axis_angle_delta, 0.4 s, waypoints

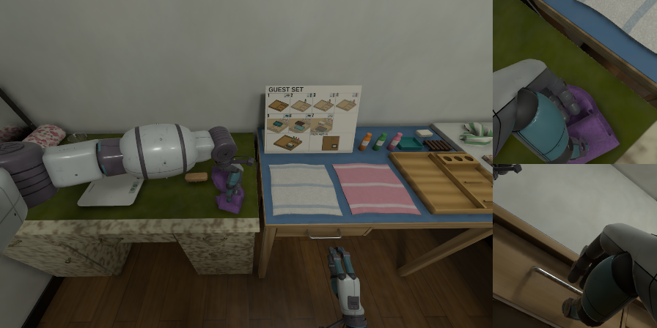R 469 -311 659, 97 1 -23, 23 -1 97, 26, tips 22 34 153, 30 81 155, 6 81 155. L 664 57 763, -45 13 -88, -85 24 47, 37, tips 21 -30 153, 30 -89 154, 6 -86 154. Base. Head 0 46. Camera 216 0 1396, 70 0 -72, 0 -100 0

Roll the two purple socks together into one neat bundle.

right position: 0.0 0.0 0.0; rotation: -0.17 0.93 -0.32 0.4; thumb: 0.0 0.0 -0.1; index: 0.0 -0.1 0.0
left position: 0.6 -0.2 1.1; gripper: 3.6; thumb: 0.0 -0.1 0.0; index: 0.0 0.1 0.1; middle: 0.0 0.0 0.0
base: 0.0 0.0 0.0
